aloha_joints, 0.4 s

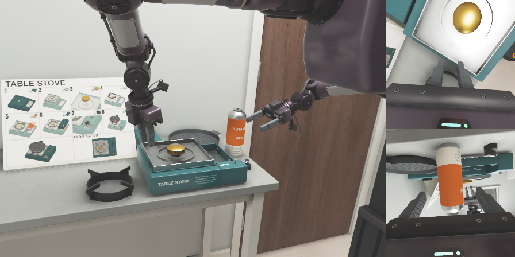R joints 36 22 -37 54 -72 18 -2, 523 -27 119, 0 93 -38, -100 0 0, 96. L joints 94 86 -121 105 -51 -1 -138, 414 408 133, 19 -16 -97, -89 -43 -10, 24. Torso joints 823. Base. Camera -448 586 476, 89 -33 -33, -34 -94 4
[1.641, 1.495, -2.106, 1.826, -0.886, -0.012, -2.411, 0.22, 0.628, 0.392, -0.645, 0.935, -1.263, 0.307, -0.028, 0.87, 0.823, 0.000, 0.000, 0.000]

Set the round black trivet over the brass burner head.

[1.619, 1.680, -2.123, 1.767, -0.731, 0.089, -2.389, 0.22, 0.627, 0.394, -0.642, 0.941, -1.264, 0.305, -0.024, 0.87, 0.821, 0.000, 0.000, 0.000]
